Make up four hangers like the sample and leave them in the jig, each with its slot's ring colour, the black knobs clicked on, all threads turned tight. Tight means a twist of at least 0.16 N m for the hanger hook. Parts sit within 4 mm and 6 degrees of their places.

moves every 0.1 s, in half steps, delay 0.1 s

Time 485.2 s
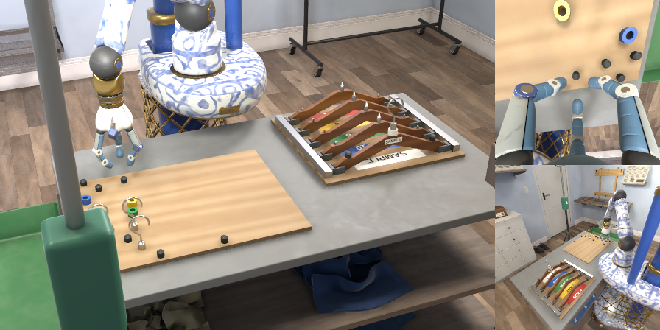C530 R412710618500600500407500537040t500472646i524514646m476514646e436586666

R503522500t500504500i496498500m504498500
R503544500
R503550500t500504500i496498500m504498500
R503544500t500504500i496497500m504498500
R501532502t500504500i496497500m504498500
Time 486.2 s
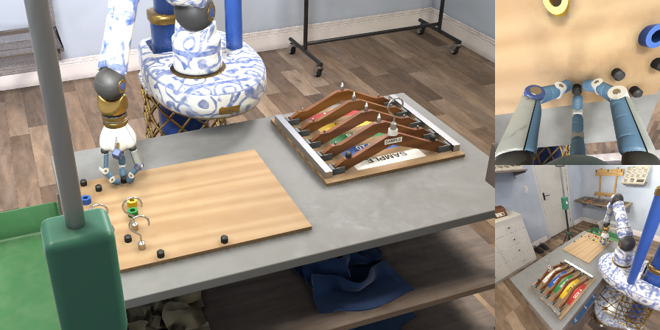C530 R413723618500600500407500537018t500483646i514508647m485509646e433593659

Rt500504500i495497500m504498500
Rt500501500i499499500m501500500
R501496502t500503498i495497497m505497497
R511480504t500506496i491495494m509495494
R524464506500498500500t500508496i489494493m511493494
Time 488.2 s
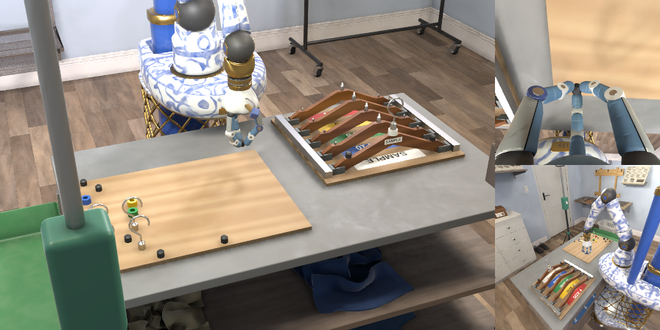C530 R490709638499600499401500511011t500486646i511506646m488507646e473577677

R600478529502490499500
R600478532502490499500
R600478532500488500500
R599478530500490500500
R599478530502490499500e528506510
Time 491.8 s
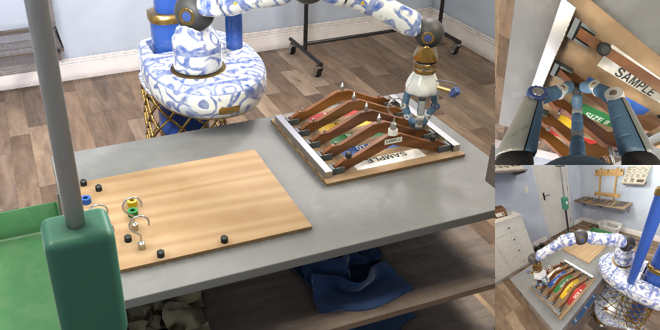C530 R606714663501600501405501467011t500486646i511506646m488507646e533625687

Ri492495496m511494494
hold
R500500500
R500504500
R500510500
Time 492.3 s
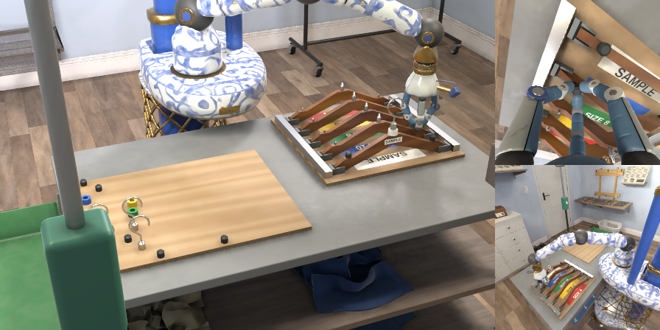C530 R606714663501600501405501468011t500486646i511506646m488507646e533626687

R500514500
R499516498
R499516498
R499514498501500502500
R499506498
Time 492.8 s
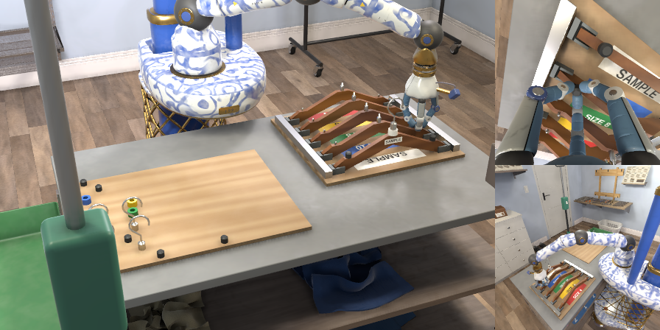C530 R606715663501600501405501467011t500486646i511506646m488507646e533626687

R500496500
R500490500
R500486500t499508496i491497495m510494494
hold
hold
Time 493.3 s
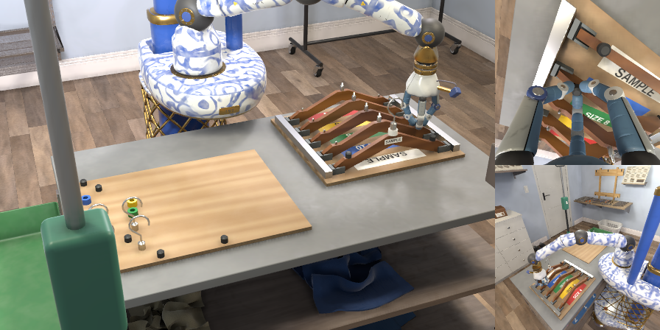C530 R606713663500600501405501468011t500486646i511506646m488507646e533626687

hold
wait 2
R499506498t500504498i495498498m505496497e498504491
R499512498t500499500i499500500m501500500
Ri501500500m499500500
R500502500t500499500i501501500m499501500
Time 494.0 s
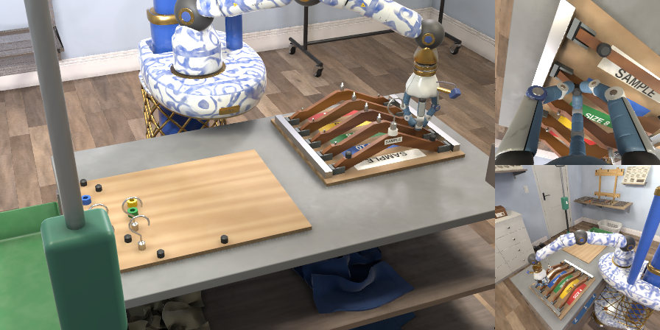C530 R606715663500600501405501468012t500485646i511506646m487507646e533627686

R500500500t500498500i502501500m498501500
R500496500t500497500i503502500m498501500
R498490501t500491500i509505500m493504500
R497482500t500490500i510506500m491505500
R489462496500502500500
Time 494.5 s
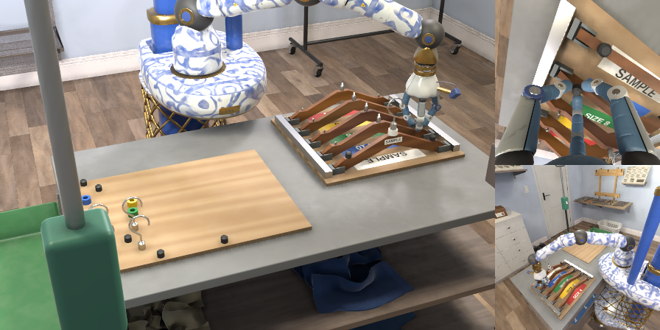C530 R606714663500600501405501467021t500480646i516509646m484509646e532626686

R475444493i505503500
R448438487500506500500
R426440480500508500500
R412448476501510502500t500499500
R405456474501510502500
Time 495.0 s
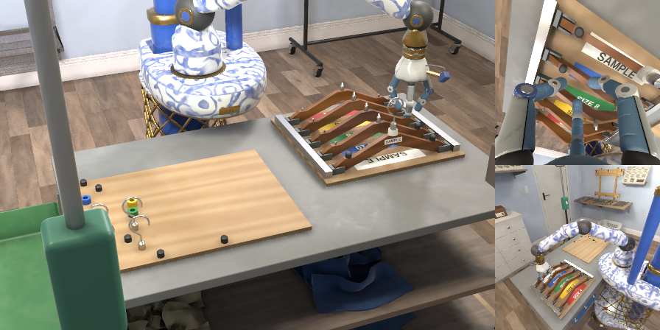C530 R596700660501600501404501471039t500473646i524513646m476513646e523608685

R401470472500510503500
R398486472500510503500
R396500472501510502500
R394506470501510502500
R396508472500510503500e444464494
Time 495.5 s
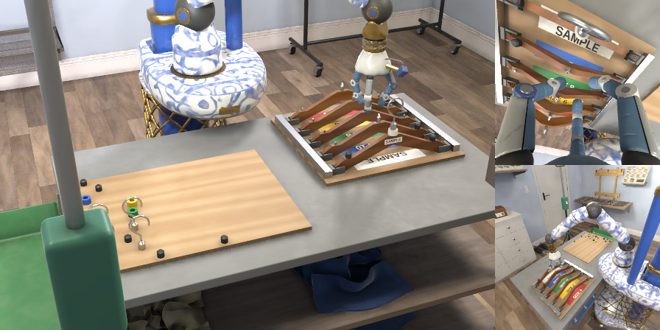C530 R568694652501600501402501481039t500472646i524514646m476514646e506589684

R397510473500510503500
R397510473500510500500
R397508473500510500500
R396508472500510503500
R396510472500510503500
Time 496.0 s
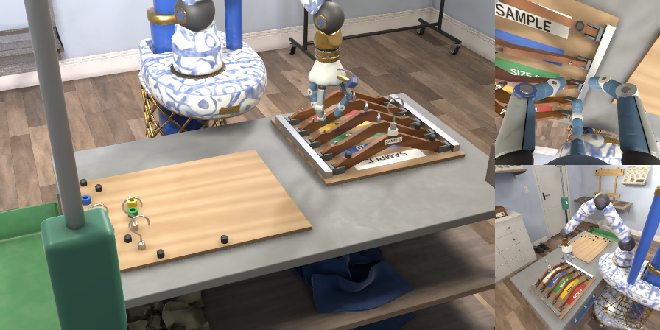C530 R539697645502600500400502491039t500472646i524514646m476514646e491580683

R397510473501510502500
R398508472501510502500
R397510471498510501500
R396510472498510501500
R397510473500510503500
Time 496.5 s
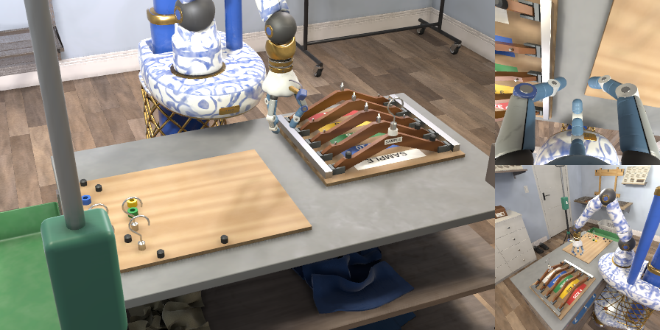C530 R510699637501600500400501500039t500472646i524514646m476514646e479576682

R398508472501510502500
R397508473500510500500e457498484
R396508472498510501500e456500483
R396508472498510501500
R397508473498510501500
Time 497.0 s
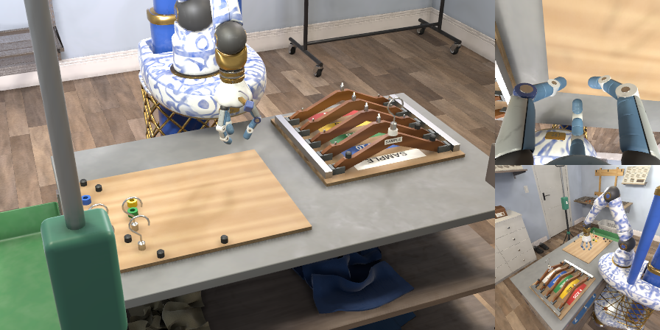C530 R480702630501600500401501510039t500472646i524514646m476514646e468575678

R397506473498510501500
R397504473501508502500
R397504473501510502500
R397504473498510501500
R395504475498510501500
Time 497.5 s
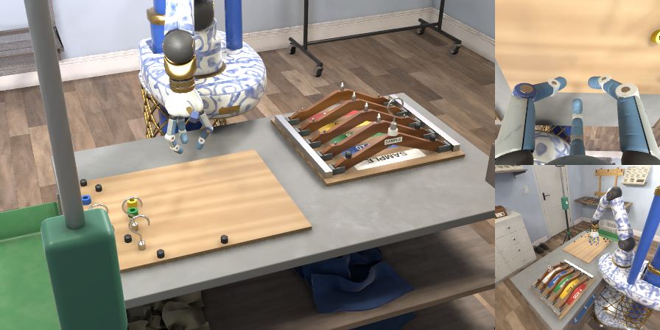C530 R451704622501600501402501519039t500472646i524514646m476514646e456578673

R394502473498510501500
R397502473498510501500
R397502476498510501500
R395502475498510501500e449526481
R398502475500510500500e447528482
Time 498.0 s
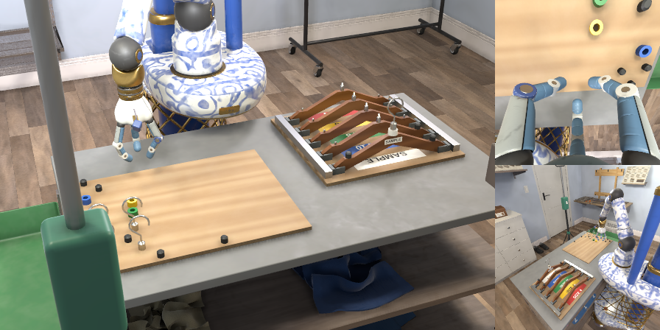C530 R422705615501600500404501529039t500472646i524514646m476514646e444583667

R408504477498508501500e456528480
R425510481498508501500e464528481
R454522487498506501500e474526483
R479532494500504503500e485522483
R493522498
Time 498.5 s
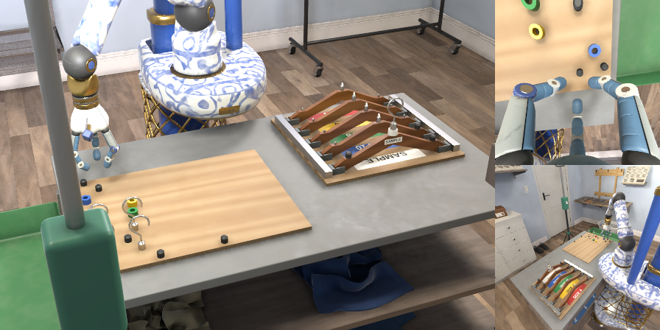C530 R399708610501600500407501536039t500472646i524514646m476514646e432591661

hold
hold
hold
hold
R501522502t500504500i496498500m504498500
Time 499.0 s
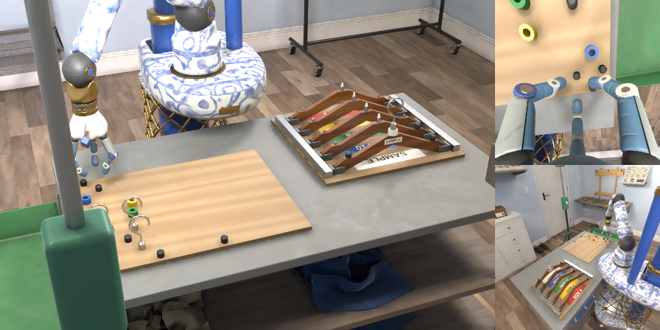C530 R398710610499600500407500537039t500472646i524514646m476514646e432593660

R503544500
R502548499i496498500
R501544502t500504500i496498500m504498500
R501532502499502498500i496498500m504498500
R500520500t500504500i496498500m504498500
